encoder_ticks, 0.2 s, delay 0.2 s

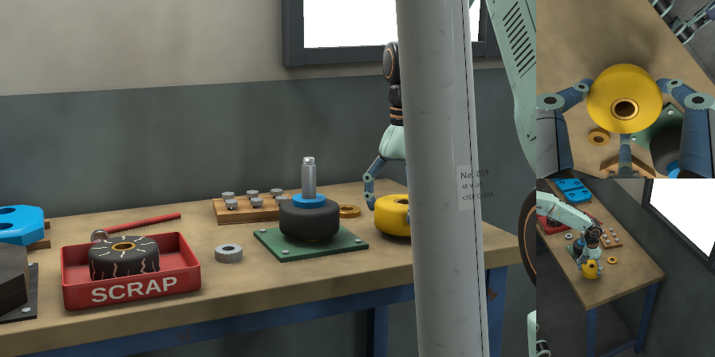R joints 11 15 103 3 52 -113, 442 -82 53, -1 1 -100, -19 98 1, 96, tips 0 -57 147, 48 27 147, -49 27 147. Torso joints 174. Base. Camera -443 477 377, 91 -32 -25, -33 -94 -2
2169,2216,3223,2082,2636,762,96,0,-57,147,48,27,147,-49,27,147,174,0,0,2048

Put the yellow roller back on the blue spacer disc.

2171,2178,3189,2079,2708,764,81,0,-37,146,14,10,139,-16,10,141,174,0,0,2048
